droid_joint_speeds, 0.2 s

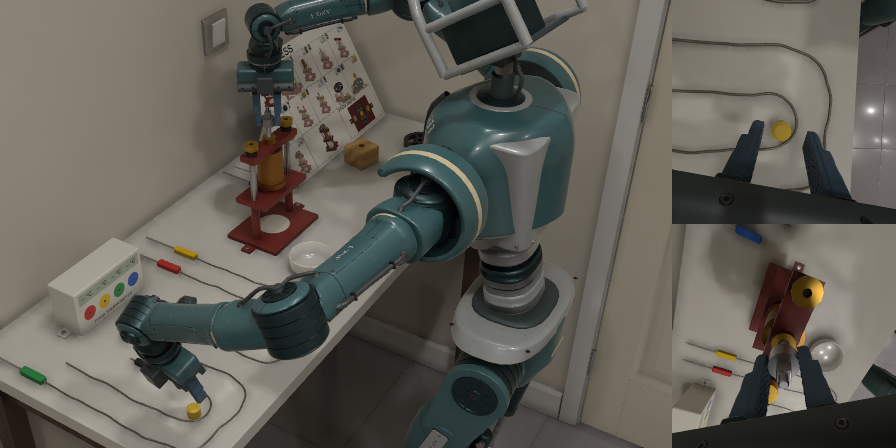R joints 116 11 -117 67 -58 82 104, 543 -59 1124, 0 0 -100, -83 -55 0, 27. L joints 95 87 -119 91 -69 69 -104, 344 470 914, -6 -33 -94, -99 17 0, 40. Torso joints 464. Base. Camera -448 1280 2021, 43 -70 -57, -85 -52 0

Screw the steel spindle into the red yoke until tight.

[0.11, -0.05, -0.23, 0.00, 0.22, -0.12, 1.94, 0.85, 0.00, 0.00, 0.00, 0.01, -0.01, 0.00, 0.01, 0.64, 0.000, 0.000, 0.000, 0.00]
